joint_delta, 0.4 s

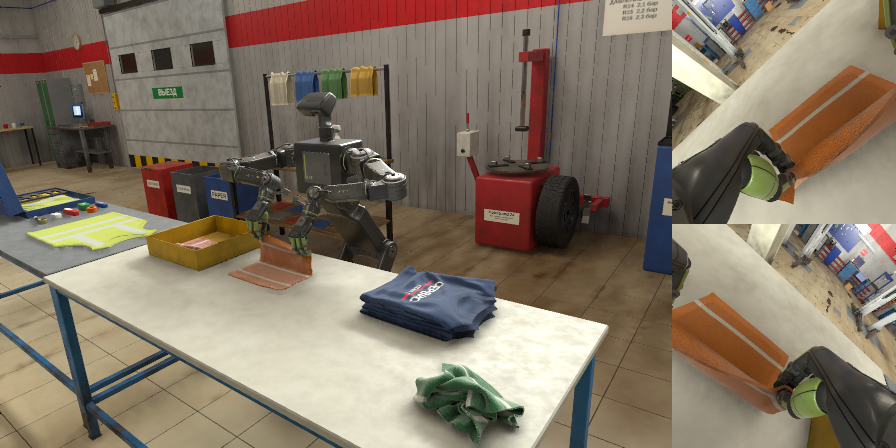R joints 87 18 -94 107 51 -85 89, 467 13 122, -5 -1 -100, 100 4 -5, 0, tips 13 44 123, 23 55 126, 3 57 126, -13 49 122, -27 51 110. L joints 73 61 -83 119 50 -69 61, 469 232 94, -7 0 -100, -100 5 7, 1, tips 14 -34 124, 21 -49 125, 6 -51 127, -12 -47 122, -27 -49 109. Torso joints 406. Base. Camera 1699 1511 729, -72 -64 -29, -65 76 -6

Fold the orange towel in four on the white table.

R489484497382537562415500t504512495i498490496m501492497r500500500l500500500 L507443495389546511439499t505464483i497521489m499513493r500499500l500500500 T501 B500500500
